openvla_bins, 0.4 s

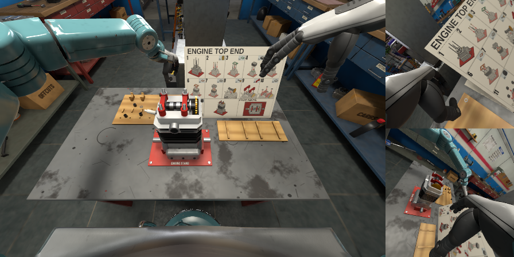R 217 -109 281, 0 58 82, -86 -41 29, 96, tips 16 -12 123, 21 105 124, 4 106 126. L -88 -222 570, 1 58 81, -37 76 -54, 14, tips 17 -27 107, 17 -67 108, 7 -44 74. Base. Head 0 55. Camera 496, 0 -57 -82

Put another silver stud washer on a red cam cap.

128 128 128 128 128 128 254 128 128 128 128 128 128 128 128 128 127 148 197 129 112 106 38 128 128 128 128 128 128 128 128 128 128 128 128 128 128
